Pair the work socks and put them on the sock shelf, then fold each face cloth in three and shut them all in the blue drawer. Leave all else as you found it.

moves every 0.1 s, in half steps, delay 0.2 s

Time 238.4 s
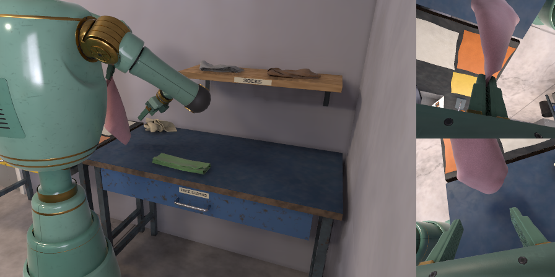C521 R431608582437571531543500590072e492564497 L387571605464593510472499404003e339498591

L500494498500486500500
L500494498500486500500
L500496500500486500500
L500496500500484500500
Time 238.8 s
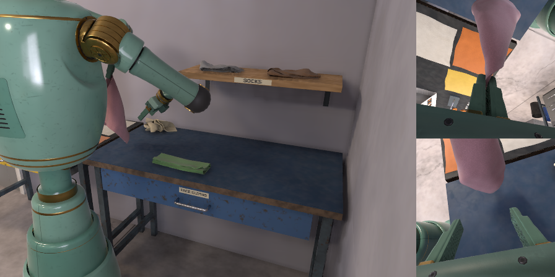C521 R431608582437571531543500590072e492564497 L387570605463593507479499402003e340497590

L500494500500482500500
L502494500500482500500
L502496498500480500500
L502496498502478500500
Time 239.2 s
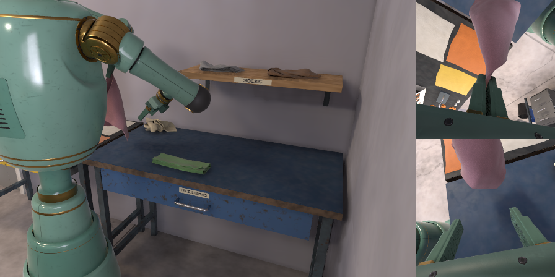C521 R431608582437571531543500590072e492564497 L387569605463593502493499400003e341496590

L500498500500476500500
L500498500500474498500e502504502
L500498498500474498500e495510505
L500496498500474500500
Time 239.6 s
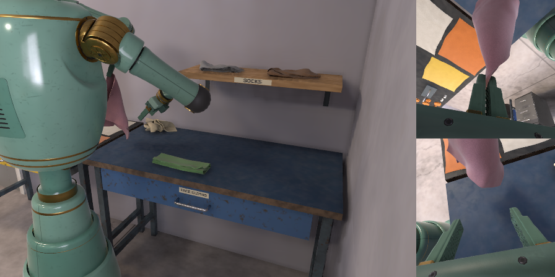C521 R431608582437571531543500590072e492564497 L388568605463593496510499400003e342495589

L500498500500472500500e497514506
L502498500500470500500
L500500500500470500500e495508503
L500498500500470500500e495512505
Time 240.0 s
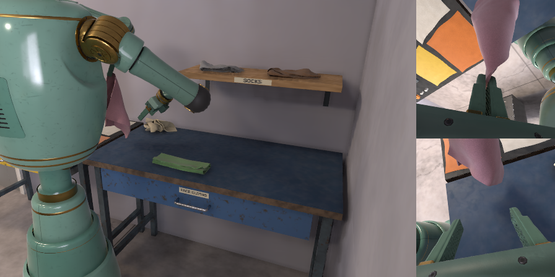C521 R431608582437571531543500590072e492564497 L388568605465593488530499405003e342497590

L500498500500468500500e493516507
L502500500500466500500
L502500500500466500500e491510505
L500500498500466500500
